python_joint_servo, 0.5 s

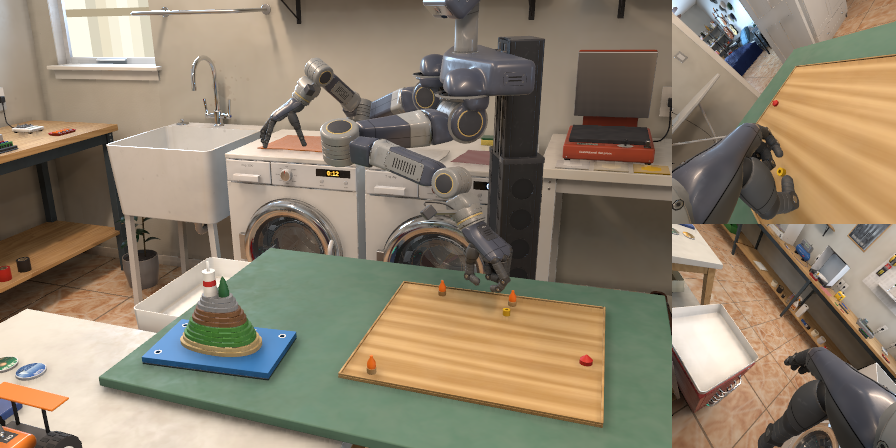R joints 39 76 -58 100 50 -98 43, 540 -174 243, 0 0 -100, 100 0 0, 96, tips 15 -12 123, 21 106 124, 4 106 125, -13 107 122, -28 104 102. L joints 13 82 109 121 -64 -42 -15, 88 543 70, 0 0 -100, 62 -79 0, 16, tips 17 -25 107, 17 -69 108, 6 -43 74, -10 -40 66, -22 -39 60. Torso joints 554. Base. Camera 403 1785 657, -1 -94 -33, -100 2 -3
right.servo_j([0.673, 1.318, -1.012, 1.747, 0.868, -1.715, 0.754])
right.gripper.move(0.096)
right.move_thumb(0.015, -0.012, 0.123)
right.move_index(0.021, 0.106, 0.124)
right.move_middle(0.004, 0.106, 0.125)
right.move_ring(-0.013, 0.107, 0.122)
right.move_little(-0.028, 0.104, 0.102)
left.servo_j([0.231, 1.430, 1.906, 2.120, -1.112, -0.735, -0.254])
left.gripper.move(0.016)
left.move_thumb(0.017, -0.025, 0.107)
left.move_index(0.017, -0.069, 0.108)
left.move_middle(0.006, -0.043, 0.074)
left.move_ring(-0.010, -0.040, 0.066)
left.move_little(-0.022, -0.039, 0.060)
torso.move(0.554)
base.move(0.000, 0.000, 0.000)

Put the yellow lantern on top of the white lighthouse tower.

right.servo_j([0.674, 1.315, -1.015, 1.746, 0.866, -1.712, 0.753])
left.servo_j([0.357, 1.288, 2.016, 2.081, -0.907, -0.722, -0.300])
left.move_index(0.017, -0.068, 0.108)
left.move_little(-0.021, -0.039, 0.060)
torso.move(0.556)
